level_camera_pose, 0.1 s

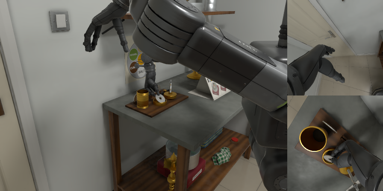R 78 467 1141, 58 63 -52, -47 78 42, 0, tips 15 40 124, 24 53 125, 6 53 125, -10 43 56, -22 42 51. L -113 121 692, 0 100 0, 97 0 -25, 96, tips 15 12 123, 21 -106 124, 4 -106 125, -13 -107 122, -28 -104 102. Base. Camera 530, 0 38 92, 100 0 0
R519617535558563448453578542000t500500500i500500500m500500500r500500500l500500500 L472530423500600500597500475096t500500500i500500500m500500500r500500500l500500500 B500500500

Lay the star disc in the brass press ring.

R520619535557563448453577542000t500499500i500501500m500501500
